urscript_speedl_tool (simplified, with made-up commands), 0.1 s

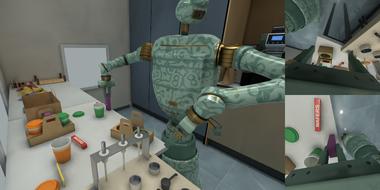R -252 345 996, 0 100 1, 76 -1 65, 24. L 131 338 489, -43 85 31, -59 -1 -80, 110. Base. Camera 456, 0 32 95, 100 -1 0

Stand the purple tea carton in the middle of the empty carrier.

right: speedl(in_tool([-0.006, -0.004, -0.083, 0.00, 0.00, 0.00]), a=5)
right: rq_move(206)
left: speedl(in_tool([0.000, 0.000, 0.000, 0.00, 0.00, 0.00]), a=5)
left: rq_move(1)
set_base([0.000, 0.000, 0.00])
